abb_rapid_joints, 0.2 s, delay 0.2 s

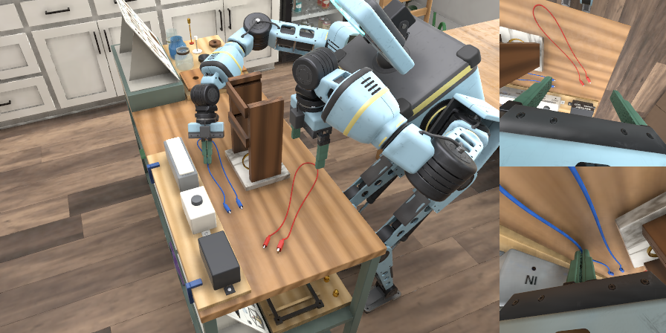R joints -43 142 59 82 126 -44 -41, 642 -174 24, 20 49 -85, -93 38 0, 2. L joints 148 35 -81 95 -66 110 -114, 481 170 281, 0 0 -100, 0 100 0, 110. Torso joints 314. Base. Camera 880 822 906, -27 -69 -67, -93 38 -2
T_ROB_R: MoveAbsJ [-43.2,142.5,59.4,81.7,126.4,-44.0,-41.4], vmax, fine, tool0;
T_ROB_R: g_MoveTo 1.9;
T_ROB_L: MoveAbsJ [147.9,35.0,-81.1,95.3,-66.4,110.1,-113.8], vmax, fine, tool0;
T_ROB_L: g_MoveTo 110.0;
Set_torso [313.6];
Set_base [0.0,0.0,0.0];

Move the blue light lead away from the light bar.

T_ROB_R: MoveAbsJ [-42.7,139.3,59.2,82.3,126.3,-46.1,-43.8], vmax, fine, tool0;
T_ROB_R: g_MoveTo 0.3;
